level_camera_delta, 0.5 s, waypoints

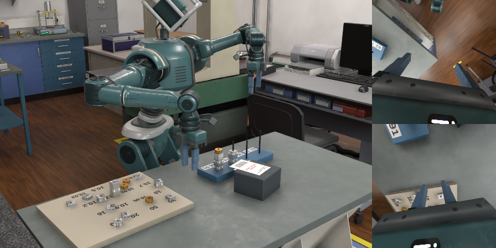R 4 573 1291, 0 100 0, 67 0 -74, 36. L 296 469 1877, 0 100 0, 41 0 91, 110. Base. Camera 678, 0 32 95, 100 1 0

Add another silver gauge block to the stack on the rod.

R441540437500499501500 L500500500 B500500500
